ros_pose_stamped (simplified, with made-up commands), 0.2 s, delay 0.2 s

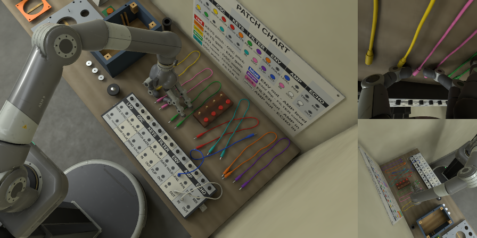R 611 -30 7, -37 -13 -92, 18 -98 7, 23, tips 0 -24 157, 30 124 157, 0 23 160, -30 124 157. Base. Camera 311 -425 1184, 23 22 -95, 66 -75 -2
pose: {position: {x: 0.6114, y: -0.0303, z: 0.0067}, orientation: {x: 0.976, y: 0.079, z: -0.195, w: 0.052}}
gripper: {position: 0.0234}
thumb: {thumb_x: 0.0000, thumb_y: -0.0239, thumb_z: 0.1574}
index: {index_x: 0.0303, index_y: 0.1244, index_z: 0.1568}
middle: {middle_x: 0.0000, middle_y: 0.0227, middle_z: 0.1599}
ring: {ring_x: -0.0303, ring_y: 0.1244, ring_z: 0.1566}
base: {forward: 0.0000, left: 0.0000, turn_left: 0.000}

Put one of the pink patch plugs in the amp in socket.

pose: {position: {x: 0.6108, y: -0.0307, z: 0.0054}, orientation: {x: 0.976, y: 0.079, z: -0.196, w: 0.054}}
gripper: {position: 0.0117}
thumb: {thumb_x: 0.0000, thumb_y: -0.0186, thumb_z: 0.1576}
middle: {middle_x: 0.0000, middle_y: 0.0153, middle_z: 0.1599}
ring: {ring_x: -0.0303, ring_y: 0.1245, ring_z: 0.1565}
base: {forward: -0.0002, left: 0.0000, turn_left: 0.000}
